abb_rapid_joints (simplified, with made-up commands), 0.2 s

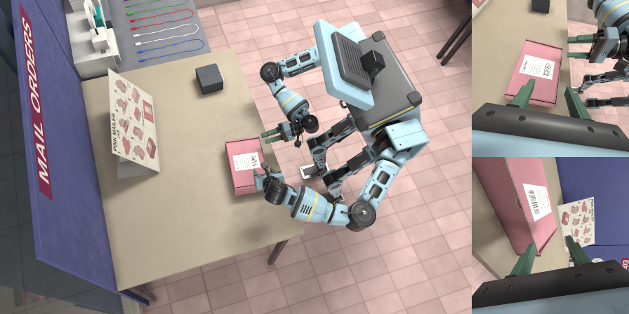R joints 94 14 -96 122 -6 -115 6, 488 -25 119, 93 -11 -34, 33 -4 94, 60. L joints 118 45 -86 84 -51 70 -65, 566 154 193, -8 -70 -70, -99 12 0, 60. Torso joints 379. Base. Camera 901 709 1682, -15 -40 -91, -95 30 3
T_ROB_R: MoveAbsJ [94.3,13.6,-96.2,121.8,-6.2,-115.1,6.5], v10, fine, tool0;
T_ROB_R: g_MoveTo 59.7;
T_ROB_L: MoveAbsJ [117.7,45.4,-86.3,83.9,-51.4,70.0,-64.5], v10, fine, tool0;
T_ROB_L: g_MoveTo 59.7;
Set_torso [379.1];
Set_base [0.0,0.0,0.0];

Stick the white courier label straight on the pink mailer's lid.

T_ROB_R: MoveAbsJ [91.6,18.0,-91.6,127.2,-8.9,-115.6,1.0], v150, fine, tool0;
T_ROB_L: MoveAbsJ [117.9,45.3,-86.3,84.1,-51.4,70.0,-64.3], v10, fine, tool0;
Set_torso [378.2];
Set_base [0.1,0.0,0.0];
